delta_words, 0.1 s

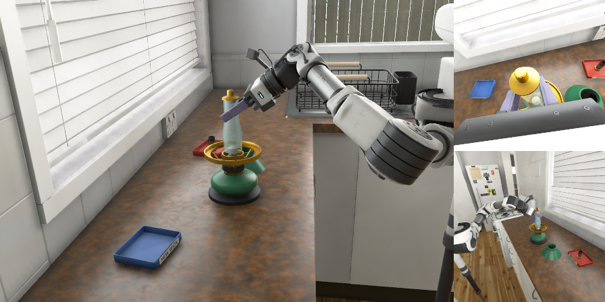R -9 293 1022, -80 58 14, 17 0 99, 37. Base. Camera 513, -1 36 93, 100 4 0

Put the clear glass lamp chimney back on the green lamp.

R down 12 close 2 B500500500
